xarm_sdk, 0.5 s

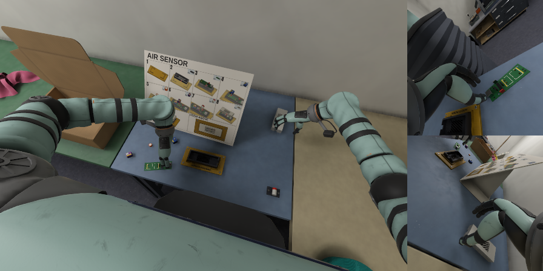R 520 -192 77, 0 0 -100, 12 99 0, 59, tips 13 4 105, 20 76 106, 5 76 105. L 274 224 57, -4 -2 -100, 93 36 -4, 27, tips 13 -19 105, 20 -59 106, 5 -59 105. Base. Head 16 59. Camera 61 19 682, 49 14 -86, 28 -96 0
right.set_servo_cartesian([520.4, -192.4, 76.7, -180.0, 0.1, 173.2])
right.set_gripper_position(625)
right.move_thumb(12.7, 3.6, 105.0)
right.move_index(19.8, 75.5, 105.6)
right.move_middle(5.3, 75.6, 105.3)
left.set_servo_cartesian([274.3, 224.1, 57.3, -177.8, 0.1, 111.3])
left.set_gripper_position(286)
left.move_thumb(12.5, -19.4, 104.8)
left.move_index(19.6, -59.0, 105.7)
left.move_middle(5.4, -59.4, 105.5)
base.move(0.0, 0.0, 0.0)
head.move(16.0, 59.2)

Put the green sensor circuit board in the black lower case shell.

right.set_servo_cartesian([520.3, -192.3, 76.8, -179.9, 0.1, 173.2])
right.move_thumb(12.9, 3.3, 105.0)
right.move_index(19.8, 75.7, 105.6)
right.move_middle(5.2, 75.8, 105.3)
left.set_servo_cartesian([272.5, 223.4, 19.1, -177.9, 0.1, 111.3])
left.set_gripper_position(291)
left.move_thumb(12.3, -19.2, 104.8)
left.move_index(19.6, -59.2, 105.7)
left.move_middle(5.3, -59.6, 105.5)
base.move(-0.1, 0.1, 0.0)
head.move(15.9, 59.2)
